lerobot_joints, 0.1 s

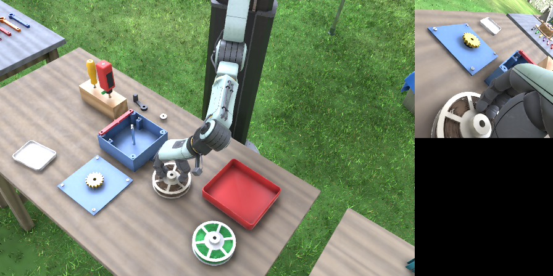R joints -4 21 70 -36 -99 100, 599 -88 50, -1 0 -100, -16 -99 0, 44, tips 19 25 148, 31 87 150, 8 88 149, -13 50 74. Torso joints 783. Camera 1288 113 1021, -67 -10 -74, -22 97 7
{"j1.pos": -4.0, "j2.pos": 21.1, "j3.pos": 69.8, "j4.pos": -36.4, "j5.pos": -99.1, "j6.pos": 99.7, "grip.pos": 38, "thumb_x.pos": 19.1, "thumb_y.pos": 24.9, "thumb_z.pos": 148.3, "index_x.pos": 31.3, "index_y.pos": 87.1, "index_z.pos": 149.7, "middle_x.pos": 8.2, "middle_y.pos": 87.8, "middle_z.pos": 149.1, "ring_x.pos": -13.2, "ring_y.pos": 50.3, "ring_z.pos": 74.3, "t1.pos": 782.9}

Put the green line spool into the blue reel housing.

{"j1.pos": -4.6, "j2.pos": 22.3, "j3.pos": 70.7, "j4.pos": -36.5, "j5.pos": -101.1, "j6.pos": 99.0, "grip.pos": 38, "thumb_x.pos": 19.2, "thumb_y.pos": 24.4, "thumb_z.pos": 148.3, "index_x.pos": 31.3, "index_y.pos": 86.7, "index_z.pos": 149.7, "middle_x.pos": 8.1, "middle_y.pos": 88.0, "middle_z.pos": 149.1, "ring_x.pos": -13.2, "ring_y.pos": 48.3, "ring_z.pos": 79.3, "t1.pos": 783.0}
